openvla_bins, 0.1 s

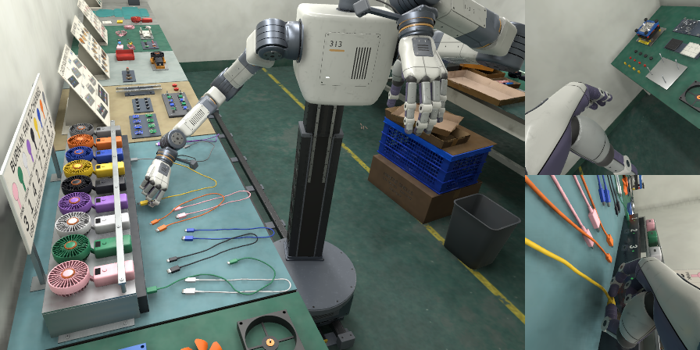R -371 89 1264, -61 79 11, 34 38 -86, 4, tips 17 33 107, 22 58 109, 6 45 63, -10 43 55, -22 42 50. L 262 -115 747, -5 84 54, -4 -54 84, 96, tips 15 12 123, 21 -106 124, 4 -106 125, -13 -107 122, -28 -104 102. Base. Camera 791, 5 -84 -54

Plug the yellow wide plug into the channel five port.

128 128 128 126 128 128 0 129 128 128 128 128 128 128 128 128 128 128 128 128 128 128 128 128 128 128 128 128 255 128 128 128 128 128 128 128 128 128 128 128 128 128 128 128 128 128 128
